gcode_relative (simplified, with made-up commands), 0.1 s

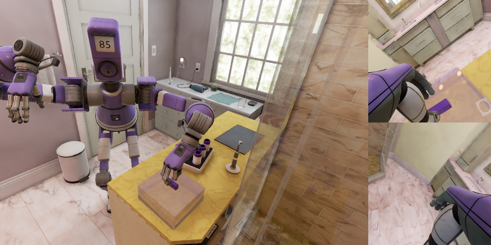R 419 -251 289, 0 0 -100, 99 -14 0, 96, tips 15 -12 123, 21 106 124, 4 106 125, -13 107 122. L 660 219 119, 0 0 -100, -56 83 0, 32, tips 15 -23 124, 23 -71 125, 6 -71 126, -10 -40 66. Base. Camera 1161 77 621, -84 28 -47, 27 96 8

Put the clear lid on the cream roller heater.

T2 G91 G1 X-0.4 Y0.0 Z-5.7 A0.0 B0.0 C0.0 S32.7
